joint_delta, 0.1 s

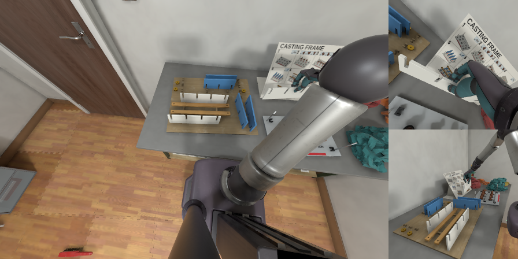R joints 28 30 -15 86 47 46 -74, 554 -282 171, 0 -3 -100, 99 10 0, 3, tips 14 37 125, 25 55 126, 6 56 125, -10 43 56, -22 42 51. Torso joints 606. Base. Camera 4 161 671, 44 6 -90, 14 -99 0

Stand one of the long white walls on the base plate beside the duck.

R595504501519534539386497t502515495i497492497m500494498r500500500l500500500 B500500500
